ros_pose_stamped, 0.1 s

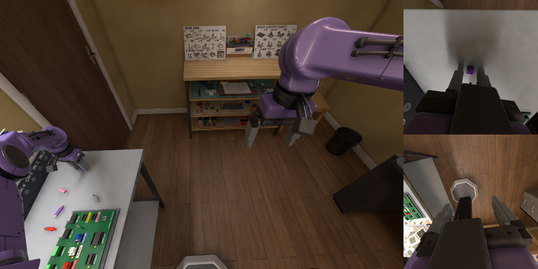R 382 -186 1241, 0 0 -100, 0 -100 0, 94. L 552 557 881, 0 0 -100, -17 -99 0, 34. Base. Camera 129 -4 1545, 68 -3 -74, -5 -100 0
right_pose: {position: {x: 0.3816, y: -0.1860, z: 1.2409}, orientation: {x: -1.000, y: -0.001, z: -0.001, w: 0.001}}
right_gripper: {position: 0.0940}
left_pose: {position: {x: 0.5522, y: 0.5570, z: 0.8813}, orientation: {x: -0.996, y: 0.086, z: 0.001, w: 0.000}}
left_gripper: {position: 0.0336}
base: {forward: 0.0000, left: 0.0000, turn_left: 0.000}

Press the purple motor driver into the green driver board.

right_pose: {position: {x: 0.3817, y: -0.1859, z: 1.2409}, orientation: {x: -1.000, y: 0.000, z: 0.000, w: 0.001}}
left_pose: {position: {x: 0.5524, y: 0.5571, z: 0.8811}, orientation: {x: -0.997, y: 0.082, z: 0.001, w: 0.000}}
left_gripper: {position: 0.0000}
base: {forward: -0.0001, left: 0.0000, turn_left: 0.000}
